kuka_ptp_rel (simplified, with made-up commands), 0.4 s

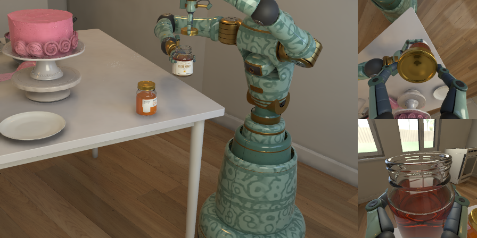R joints 97 72 -93 128 24 9 151, 416 -70 942, 43 90 0, 90 -43 0, 54, tips 0 -30 95, 0 35 95. L joints 136 -1 -88 62 -58 106 108, 396 -76 1044, 0 0 -100, 77 64 0, 53, tips 0 32 97, 0 -32 97. Torso joints 211. Camera 1499 995 1438, -64 -64 -42, -72 69 5

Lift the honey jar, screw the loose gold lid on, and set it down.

R: PTP_REL {A1 3.06, A2 -0.53, A3 -3.68, A4 0.01, A5 -2.16, A6 3.13, A7 2.04}
R: GRIP(39.0)
L: PTP_REL {A1 -2.95, A2 1.55, A3 -2.04, A4 5.22, A5 -1.17, A6 -4.39, A7 5.49}
L: GRIP(38.2)
